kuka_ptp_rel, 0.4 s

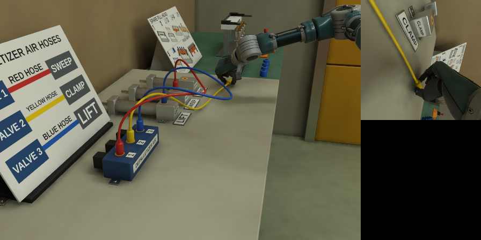R joints 91 84 -107 100 34 -61 34, 498 -566 864, -11 -61 -79, 99 -17 -1, 5, tips 15 31 125, 16 60 126, 6 43 75, -10 40 66, -21 39 59. Torso joints 622. Base. Camera 292 835 1332, 25 -88 -41, -96 -27 -1

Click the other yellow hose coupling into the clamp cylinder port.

PTP_REL {A1 0.98, A2 0.51, A3 1.16, A4 0.63, A5 1.18, A6 -1.30, A7 -1.89}
GRIP(0.0)
SET_thumb({thumb_x 2.0, thumb_y 12.2, thumb_z -4.3})
SET_index({index_x 2.6, index_y -10.9, index_z -5.0})
SET_middle({middle_x 0.1, middle_y 0.2, middle_z -4.0})
SET_ring({ring_x 0.0, ring_y 0.0, ring_z -4.2})
SET_little({little_x 0.9, little_y 0.4, little_z -2.7})
